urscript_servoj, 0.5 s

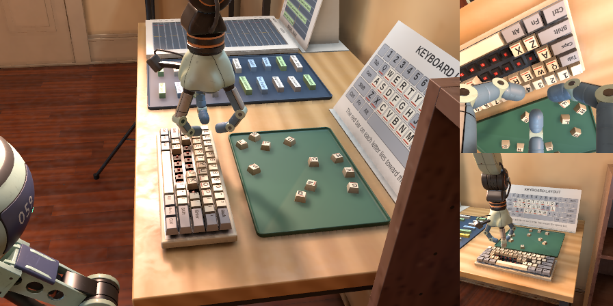R joints -10 15 125 -4 29 -27, 356 71 63, 0 0 -100, 77 64 0, 29, tips 0 -23 133, 19 12 132, -20 11 133. Torso joints 211. Base. Camera 325 -637 480, 8 83 -55, 100 -9 1
servoj([-0.1832, 0.2693, 2.1824, -0.0621, 0.5147, -0.4626])
rq_move(202)
set_thumb([0.000, -0.023, 0.133])
set_index([0.019, 0.012, 0.132])
set_middle([-0.020, 0.011, 0.133])
set_torso([0.211])
set_base([0.000, 0.000, 0.0000])

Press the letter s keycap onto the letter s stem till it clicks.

servoj([-0.1033, 0.3422, 2.0398, -0.0409, 0.5791, 0.5430])
rq_move(201)
set_index([0.020, 0.011, 0.133])
